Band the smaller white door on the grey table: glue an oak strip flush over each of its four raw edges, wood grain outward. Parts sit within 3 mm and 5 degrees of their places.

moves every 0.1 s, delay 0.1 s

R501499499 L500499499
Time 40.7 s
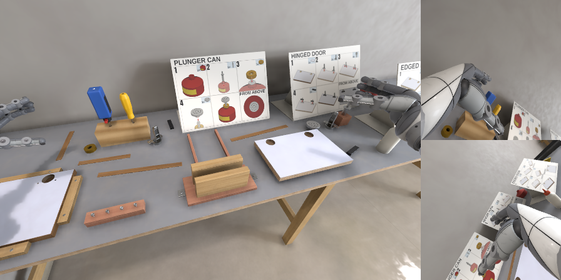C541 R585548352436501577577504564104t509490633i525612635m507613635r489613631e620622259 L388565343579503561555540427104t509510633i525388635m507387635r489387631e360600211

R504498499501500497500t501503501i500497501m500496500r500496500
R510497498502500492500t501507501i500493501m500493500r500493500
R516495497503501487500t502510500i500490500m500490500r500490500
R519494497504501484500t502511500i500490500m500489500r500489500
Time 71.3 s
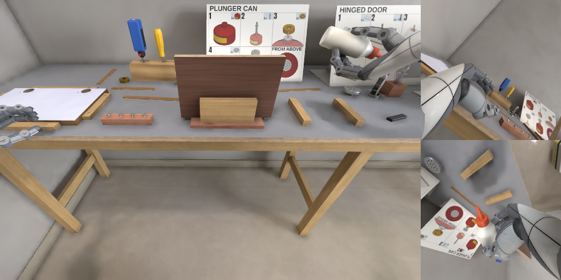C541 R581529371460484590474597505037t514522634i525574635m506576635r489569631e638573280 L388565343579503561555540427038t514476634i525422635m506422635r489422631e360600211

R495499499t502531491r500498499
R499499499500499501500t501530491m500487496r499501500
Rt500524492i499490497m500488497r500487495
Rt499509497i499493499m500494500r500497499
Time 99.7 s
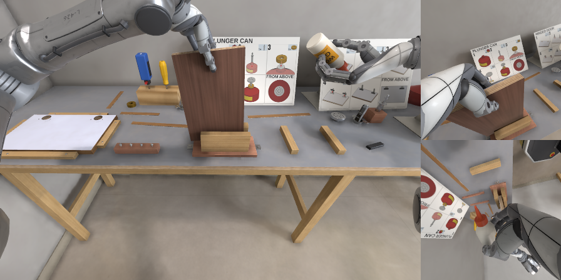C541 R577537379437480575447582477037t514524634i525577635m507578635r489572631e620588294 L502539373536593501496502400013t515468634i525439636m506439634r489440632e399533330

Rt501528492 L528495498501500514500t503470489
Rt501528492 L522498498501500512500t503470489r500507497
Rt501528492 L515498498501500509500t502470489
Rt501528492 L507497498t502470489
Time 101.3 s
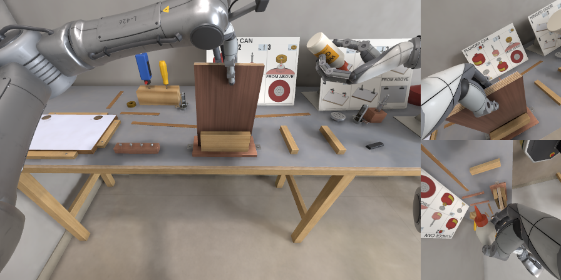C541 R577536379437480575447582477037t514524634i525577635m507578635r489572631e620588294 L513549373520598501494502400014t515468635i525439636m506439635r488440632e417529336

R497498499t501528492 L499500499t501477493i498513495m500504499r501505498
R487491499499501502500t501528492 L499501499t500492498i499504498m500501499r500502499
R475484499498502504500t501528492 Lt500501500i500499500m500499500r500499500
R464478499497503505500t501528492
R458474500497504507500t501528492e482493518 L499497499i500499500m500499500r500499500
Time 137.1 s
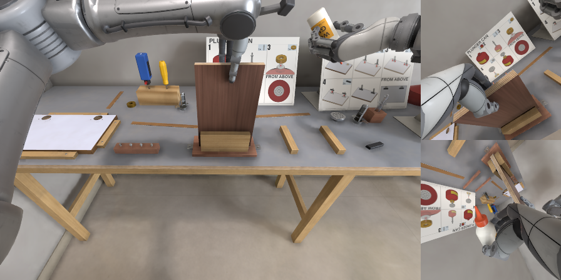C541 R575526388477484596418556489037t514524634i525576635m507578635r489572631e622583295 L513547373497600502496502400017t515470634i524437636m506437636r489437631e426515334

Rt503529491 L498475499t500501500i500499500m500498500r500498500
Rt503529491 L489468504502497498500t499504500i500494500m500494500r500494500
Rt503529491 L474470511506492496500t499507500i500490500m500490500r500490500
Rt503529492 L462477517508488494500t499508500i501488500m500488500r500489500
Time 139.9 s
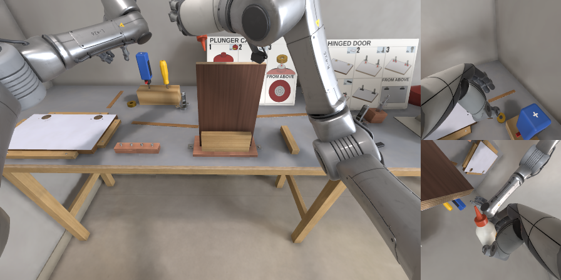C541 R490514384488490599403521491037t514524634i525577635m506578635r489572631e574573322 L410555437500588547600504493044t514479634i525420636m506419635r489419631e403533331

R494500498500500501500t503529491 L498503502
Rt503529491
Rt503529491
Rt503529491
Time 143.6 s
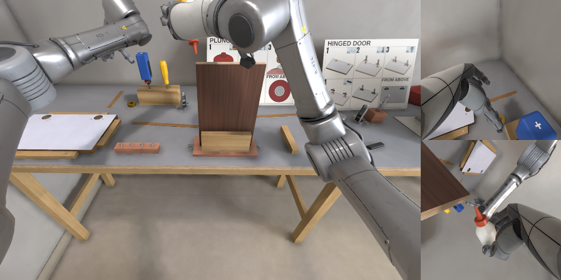C541 R485517385489490599402519491037t514524634i525577635m506578635r489572631e570575322 L407558440499588547600502499062t510504634i516398635m506453580r489457571e406535333

R506507501t503529491 Li500510496
R513503499t503529491 Lt501498498i500511492
R518500498t503529491 Lt501495500i500510490
R519498498t503529491 Lt501491497i500510492
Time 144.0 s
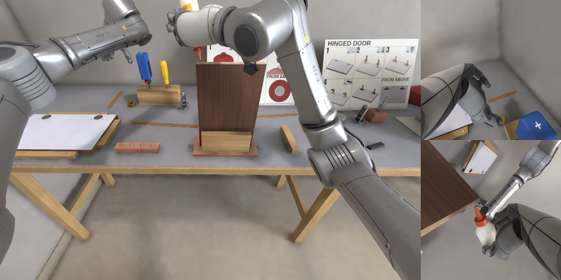C541 R488520385489490599402518491037t514524634i525577635m506578635r489572631e572578321 L407558440499588547600502499050t511498634i516410631m506453580r489457571e406535332

R519498499t503529491 Lt502490494i500510496
R518499499t503529491 Lt503489490i501510499
R518499499t503529491 Lt503490491i501506500
R519498499t503529491 Lt502490494i500504500
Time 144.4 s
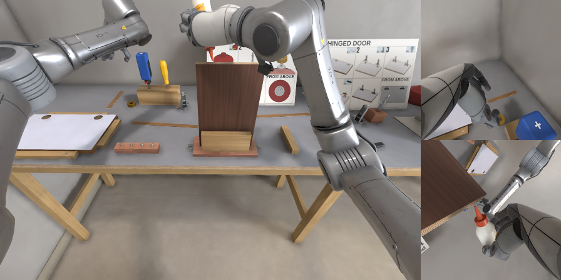C541 R496520385489490599402518490037t514524634i525577635m506578635r489572631e578580320 L407558440499588547600502499029t514484626i517424624m506453580r489457571e406535333

R519498499t503529491 Lt501492498
R519499499t503529491 Lt501493499
R519499498t503529491 Lt501495500
R518498498t503529491 Lt499504501i501504499
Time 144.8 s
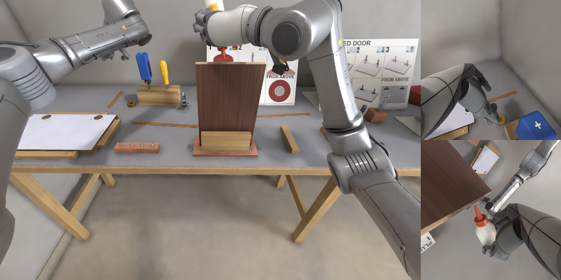C541 R504520386488491599402518490037t514524634i525577635m506578635r489572631e583581318 L407558440499588547600502499018t516475622i517426624m506453580r489457571e406535333

R518498499t503529491 Lt500497499i502508497m500500497r500500497
R518499499t502529491 Lt500499500i500501500m500499500r501500500
R519499499t502529491 Lt501496499i499497500
R519499498t502529491 Li499495501m500500502r500500502
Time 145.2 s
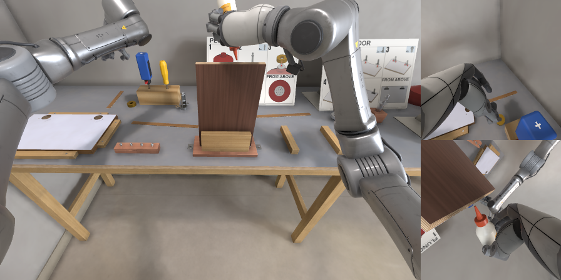C541 R512520386488491599402518490037t514524634i525577635m506578635r489572631e589582316 L407558440499588547600502499015t516473622i518430623m507453579r489457570e406535333

R519499498t502529491 Lt500499500m500500501
R519499499t502529491
R518499499t502529491
R518499499t502529492
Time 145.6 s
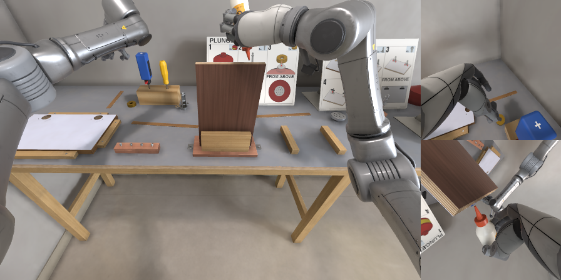C541 R520520386488491599402518490037t514524634i525577635m506578635r489572631e594583314 L406558440499588547600502499016t516472622i518427623m507453580r489457571e405535333

R518498499t502529492
R518498499t502529491
R519492498t502529491
R520481498t502529491
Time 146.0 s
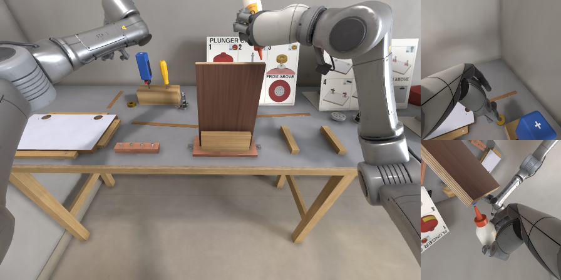C541 R527520386489490599402518490037t514524634i525577635m506577635r489572631e598584311 L406558440499588547600502499016t516472622i518427623m507453580r489457571e405535333

R529479499500500498500t502529491
R542488500500499496500t502529491
R551497500500499496500t502529491
R554502500500499496500t502529491
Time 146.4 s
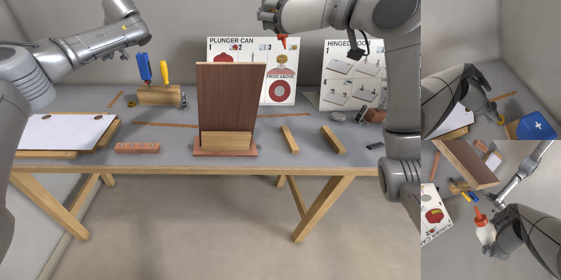C541 R543513386487491599403522489037t514524634i525577635m506577635r489572631e606579309 L407558440499588547600502499016t516472622i518427623m507453580r489457571e406535333

R553504500500499495500t502529491
R552503501500499495500t502529491
R552504501500499495500t502529491e516500487
R552504500500499495500t502529491e514500488
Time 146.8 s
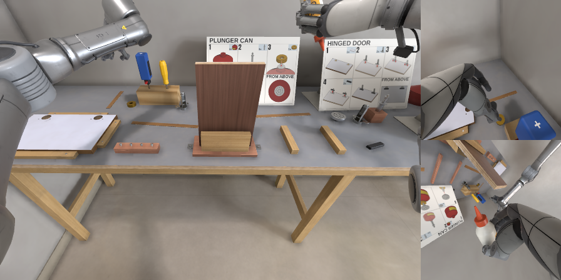C541 R563515386484492598405528487037t514524634i525577635m506577635r489572631e617579301 L406558440499588547600502499016t516472622i518427623m507453580r489457571e405535333

R552504501500499495500t502529491
R553504501500500495500t502529491
R551504500500500495500t502529491
R550504500499499495500t502529491
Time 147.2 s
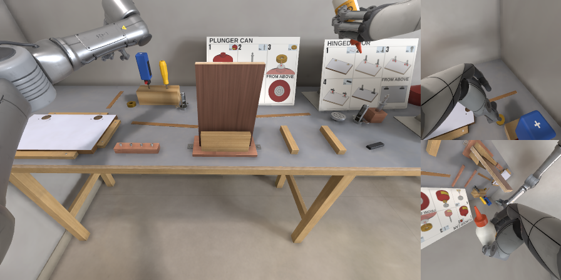C541 R586517387481493598408535485037t514524634i525577635m506577635r489572631e624577295 L406558440499588547600502499016t516472622i518427623m507453580r489457571e405535333

R543503500499499496500t502529491
R533502500500500497500t502529491e504493498
R519501500t502529491
Rt502529491
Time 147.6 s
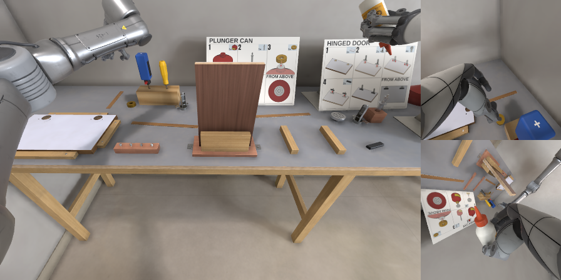C541 R606519387479494598410540483037t514524634i525577635m506577635r489572631e628573292 L406558440499588547600502499016t516472622i518427623m507453580r489457571e405535333

R500498499t502529491m500489496
R499498499t502529491
Rt502529491
Rt502529491
R498499499t502529491
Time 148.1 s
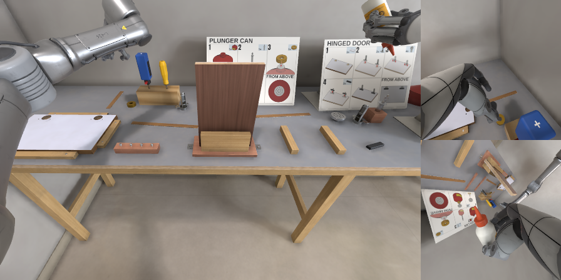C541 R607519387480495598410541483037t514524634i525577635m506578635r489572631e629573292 L406558440499588547600502499016t516472622i518427623m507453580r489457571e405535333

R497499499t502529491 L499499498
Rt502529491
Rt502529491
Rt502529491
Rt502529491
Rt502529491 B500501500
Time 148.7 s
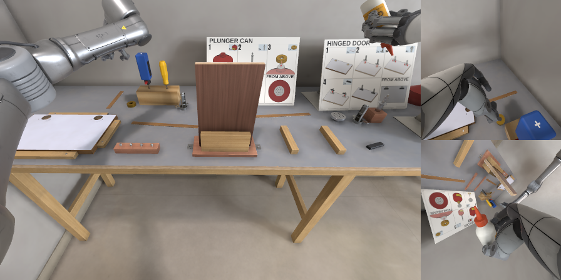C541 R606519388480495598410541483037t514524634i525577635m506578635r489572631e629573292 L406558440499588547600502499016t516472622i518427623m507453580r489457571e405535333

Rt502529491 B502510500
Rt502529491 B505525501
R494497501500500499500t502529491 B509539502
Rt502529491 B511547502
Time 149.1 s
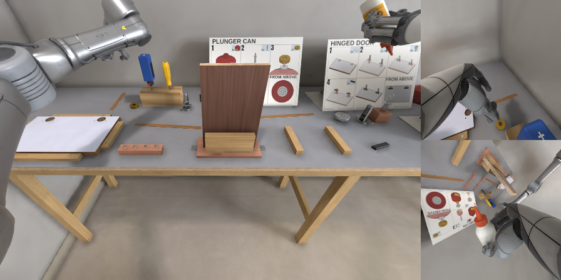C541 R606520388480495598410540483037t514524634i525577635m506578635r489572631e629573292 L406557440498588547600503499016t516472622i518427623m507453580r489457571e405535333

R495498500t502529491 B511550502
Rt502529492 B509546502
Rt502529492 B507534502
Rt502529491 B504519501
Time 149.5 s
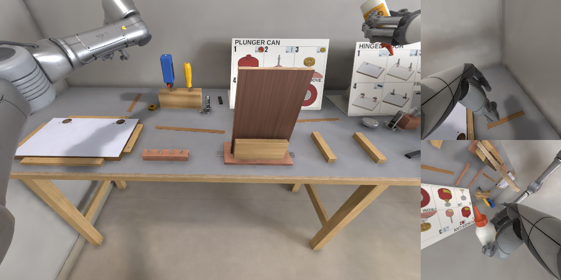C541 R606519387480495598410541483037t514524634i525577635m506578635r489572631e630573291 L407559440499589547600502499016t516472622i518427623m507453580r489457571e406535332

Rt502529491
Rt502529491
Rt502529491
Rt502529492
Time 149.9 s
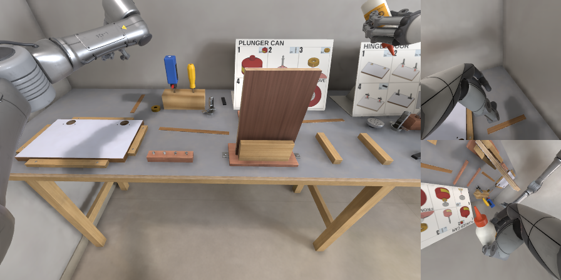C541 R607520387480495598410541484037t514524634i525577635m506578635r489572631e628573292 L407557440498588547600502499016t516472622i518427623m507453580r489457571e404535333

Rt502529492
Rt502529491
Rt502529491
Rt502529491
